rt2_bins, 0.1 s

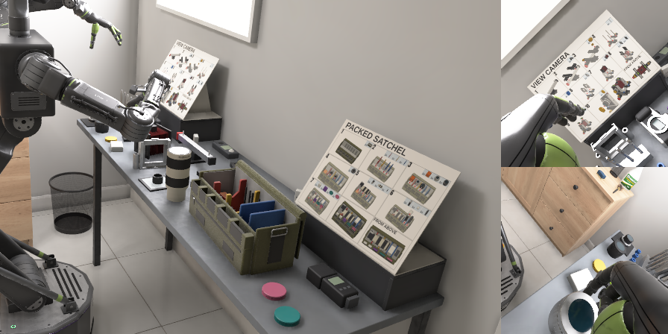R 406 -61 147, 0 -3 -100, -34 94 -3, 35, tips 15 12 124, 16 80 126, 6 44 63, -10 41 57, -22 41 52. L 420 355 372, 17 -2 -99, -97 17 -17, 96, tips 15 12 123, 21 -106 124, 4 -106 125, -13 -107 122, -28 -104 102. Base. Camera -289 -1872 814, 53 76 -38, 84 -52 12

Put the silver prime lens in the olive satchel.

0 128 128 147 128 128 128 200 128 128 128 128 128 128 128 128 128 128 128 128 128 128 128 128 128 128 128 128 128 0 128 128 128 128 128 128 128 128 128 128 128 128 128 128 128 128 128 128
